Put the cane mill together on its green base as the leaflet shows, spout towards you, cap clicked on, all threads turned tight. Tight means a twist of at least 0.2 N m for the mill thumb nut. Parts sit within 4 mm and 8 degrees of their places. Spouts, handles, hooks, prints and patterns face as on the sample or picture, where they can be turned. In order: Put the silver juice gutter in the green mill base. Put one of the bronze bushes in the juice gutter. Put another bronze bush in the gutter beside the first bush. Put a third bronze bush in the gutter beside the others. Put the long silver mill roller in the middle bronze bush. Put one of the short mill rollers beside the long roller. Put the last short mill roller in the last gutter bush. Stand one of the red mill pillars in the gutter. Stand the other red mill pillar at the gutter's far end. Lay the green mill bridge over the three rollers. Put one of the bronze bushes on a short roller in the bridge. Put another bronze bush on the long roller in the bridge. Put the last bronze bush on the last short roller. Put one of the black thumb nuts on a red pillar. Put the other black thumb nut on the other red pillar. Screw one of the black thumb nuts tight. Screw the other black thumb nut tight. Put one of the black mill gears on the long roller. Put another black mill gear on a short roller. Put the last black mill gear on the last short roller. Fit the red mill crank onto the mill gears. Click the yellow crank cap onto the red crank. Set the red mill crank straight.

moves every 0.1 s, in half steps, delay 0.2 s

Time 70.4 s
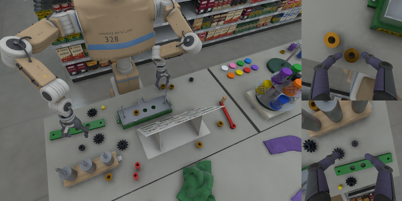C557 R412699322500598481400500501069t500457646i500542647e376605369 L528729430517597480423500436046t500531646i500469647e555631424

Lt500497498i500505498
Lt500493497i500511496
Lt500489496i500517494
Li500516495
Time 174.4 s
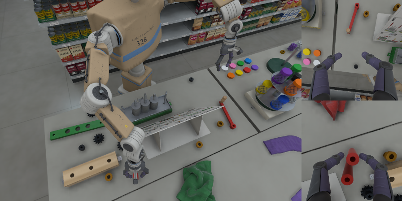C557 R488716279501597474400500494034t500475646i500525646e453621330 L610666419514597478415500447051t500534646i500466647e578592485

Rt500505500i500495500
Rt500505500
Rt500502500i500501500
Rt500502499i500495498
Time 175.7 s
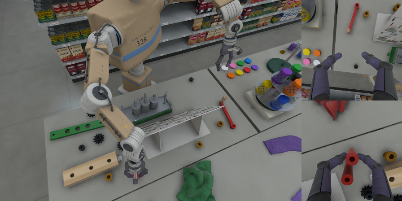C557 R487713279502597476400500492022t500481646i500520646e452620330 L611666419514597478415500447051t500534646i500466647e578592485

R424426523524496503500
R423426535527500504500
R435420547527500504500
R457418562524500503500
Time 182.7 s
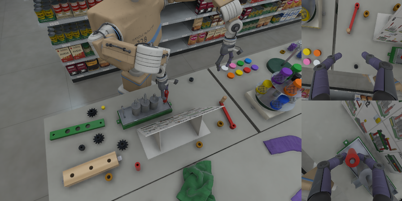C557 R528704391524597493471500404022t500481646i500520646e500601358 L611666419514597478415500447051t500534646i500466647e578592485

hold
hold
hold
Rt500504499i500494499
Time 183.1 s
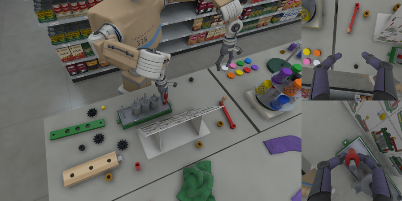C557 R528708391524597493471500404023t500481646i500520646e500603358 L611666419514597478415500447051t500534646i500466647e578592485

Rt500499500i500499500
Rt500498500i500502500
Rt500496500i500504500
Rt500495500i500506500
Rt500495500
hold
Ri500501500
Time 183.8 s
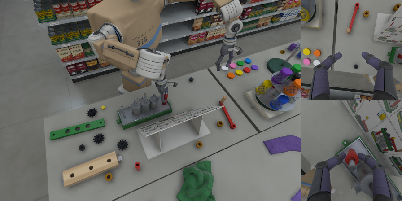C557 R528708391525597493471500404033t500475646i500525647e500603358 L611666419514597478415500447051t500534646i500466647e578592485

hold
hold
R497474504t500498500i500502500
R499448503e488454502
R508426498
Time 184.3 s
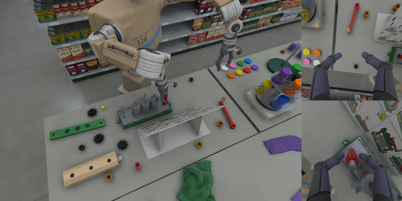C557 R528705391525597493471500404039t500472646i500527647e500602358 L611666419514597478415500447051t500534646i500466647e578592485

R520422491
R542426481
R556438474499502498500
R553452467
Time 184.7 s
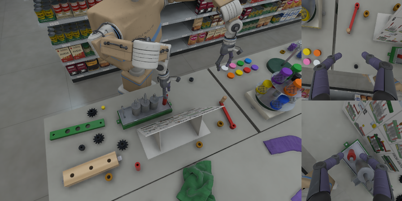C557 R535690388525597493471500404040t500471646i500528647e495590357 L611666420514597478415500447051t500534646i500466647e578592485

R539462467499502498500
R520474478
R505488493499500498500
hold
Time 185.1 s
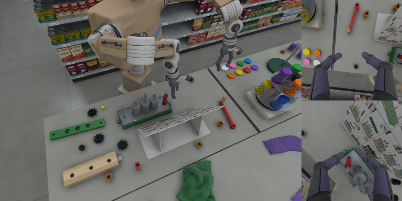C557 R542684382526596492470500405040t500471646i500528647e492587356 L611666419514597478415500447051t500534646i500466647e578592485

hold
hold
hold
B499498496
B496491485
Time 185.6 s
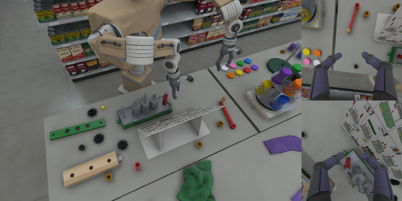C557 R542684383526596492470500405040t500471646i500528647e492587356 L611666419514597478415500447051t500534646i500466647e578592485

B492482468
B488473452
B485466438
B482462431
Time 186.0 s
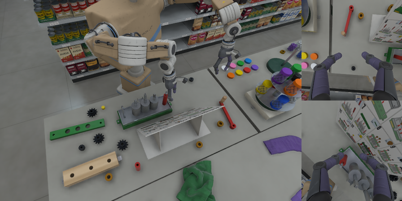C557 R530684375525596490462500407040t500471646i500528647e477587351 L601667406512597477411499454051t500534646i500466647e573592473

B481459426
B481460427
B483463434
B485469444
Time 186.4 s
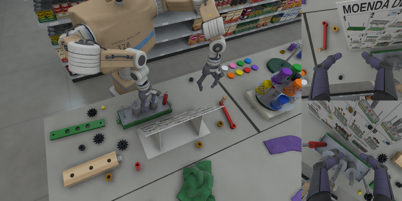C557 R495684356523596485445500417040t500471646i500528647e440587345 L571666373507597475404500472051t500534646i500466647e558592445

B489477459
B494486475
hold
hold
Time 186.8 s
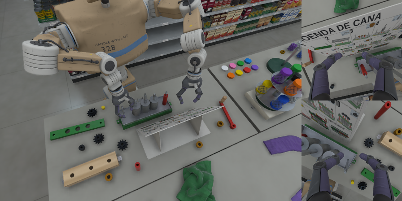C557 R472684350521596482435500424041t500471646i500528647e416587345 L549666356504597474401500485051t500534646i500466647e546592430

hold
hold
hold
hold
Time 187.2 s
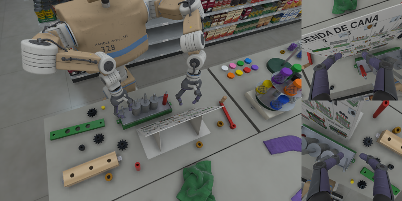C557 R472684350521596482435500424041t500471646i500528647e415587345 L550667356504597474401500485051t500534646i500466647e546592429

hold
hold
hold
hold
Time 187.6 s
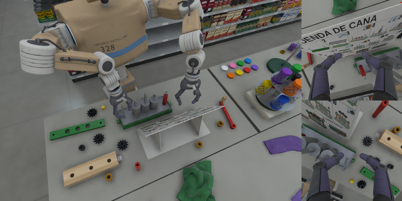C557 R472684349521596482435500424041t500471646i500528647e415587345 L550666356504597474401500485051t500534646i500466647e546592429

R502504478496496497500
R504510452494492494500
R504518425493488492500
R504522411493488492500
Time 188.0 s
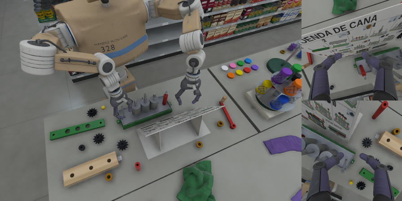C557 R473685345523596481437500423041t500471646i500528647e414588343 L550666356504597474401500485051t500534646i500466647e546592429

R506526403493490492500
R509524404495492491500e473552476
R511526403493492492500e481554478
R514526404493492492500e497548486
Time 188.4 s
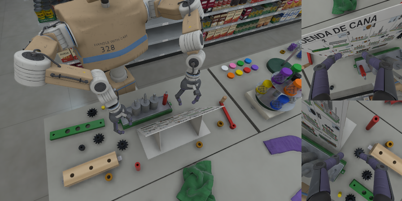C557 R475690326529594480443500418041t500471646i500528647e407596338 L550666356504597474401500485051t500534646i500466647e546592429

R521526409493494492500
R528528409495494491500
R537526414492494490500
R545526420492494489500
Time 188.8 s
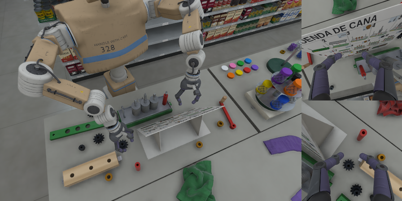C557 R480697304535591479447500415041t500471646i500528647e408605336 L550666356504597474401500485051t500534646i500466647e546592429

R551522435492496489500
R545516457492496490500
R528508480
R512502498497498495500
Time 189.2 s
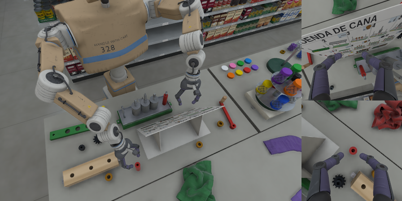C557 R488702292541588476450500414041t500471646i500528647e417615338 L550666356504597474401500485051t500534646i500466647e546592429

R502496504
hold
hold
hold
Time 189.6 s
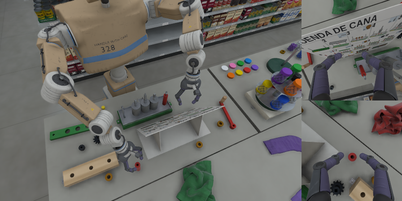C557 R490702291543587475451500413041t500471646i500528647e418616338 L550666356504597474401500485051t500534646i500466647e546592429

hold
hold
hold
hold
R498496505
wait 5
R495516503501502502500
R492538502
R493550504
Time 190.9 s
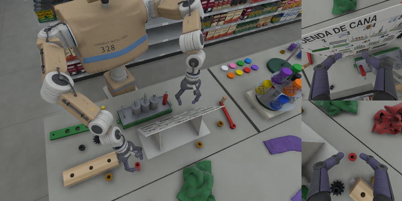C557 R490702291543587475450500413041t500471646i500528647e418617338 L550666356504597474401500485051t500534646i500466647e546592429

R497548504
R498542505
R498532505
R497516504
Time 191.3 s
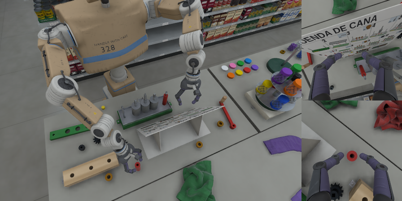C557 R489713291542587476450500414041t500471646i500528647e420625340 L550666356504597474401500485051t500534646i500466647e546592429

hold
hold
hold
Rt500505500i500495500
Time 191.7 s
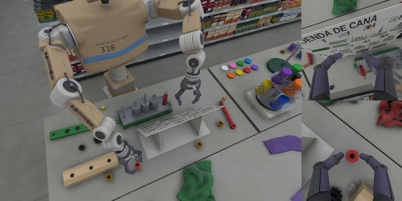C557 R489717291542587475450500414041t500471646i500528647e421627340 L550666356504597474401500485051t500534646i500466647e546592429

hold
Rt500505500i500495500
Rt500505500i500495500
Rt500505500i500495500
Rt500505500i500495500
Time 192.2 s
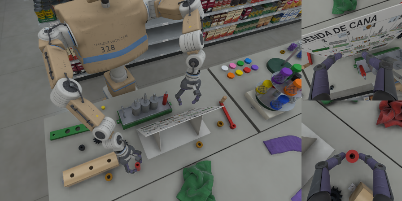C557 R489716291542587475450500414029t500478646i500523647e421627340 L550666356504597474401500485051t500534646i500466647e546592429

Rt500501500i500498500
Rt500503499i500495498
Rt500506497i500490496
Rt500509497i500486495
Ri500487496
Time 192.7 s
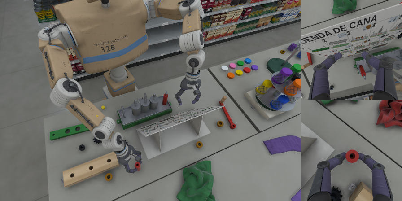C557 R489716291542587475450500414023t500480646i500520646e421627340 L550666356504597474401500485051t500534646i500466647e546592429

R498496505
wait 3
R491470512500502500500
R484444525500506500500
R469430547501510502500
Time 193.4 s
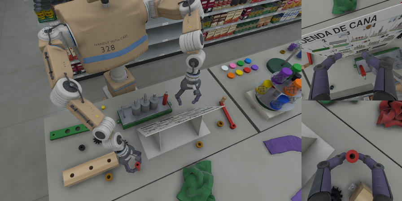C557 R489716291542587475450500414022t500481646i500519646e420625339 L550666356504597474401500485051t500534646i500466647e546592429

R456434570502512504500
R449434582502512504500
R451436586502514504500
R458436587502516504500
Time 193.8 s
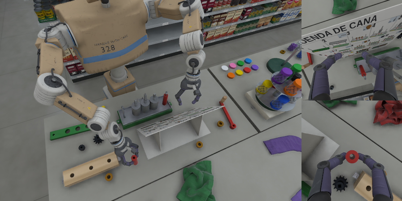C557 R482704301540588473444500417022t500481646i500519646e407611335 L550666356504597474401500485051t500534646i500466647e546592429

R466436587502518504500
R474434590501518502500
R480432593501520502500e517442518
R486436596500522500500e537440526
